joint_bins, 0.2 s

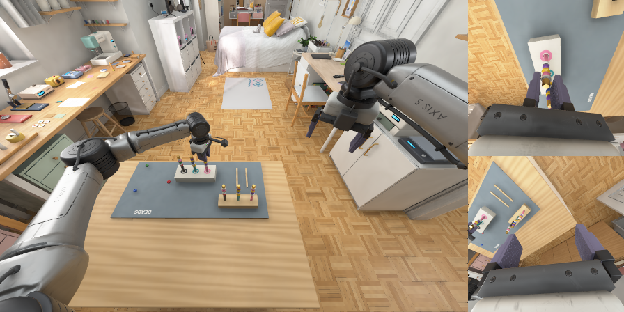R joints 111 5 -98 54 -70 98 -131, 624 -13 430, 0 0 -100, 0 -100 0, 94. L joints 74 58 -78 88 82 -88 132, 555 405 172, 0 0 -100, -97 -23 0, 21. Torso joints 377. Base. Camera 227 41 704, 56 35 -75, 53 -85 0

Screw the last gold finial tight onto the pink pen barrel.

128 128 128 128 128 128 128 255 124 127 134 128 126 126 210 56 128 128 128 128
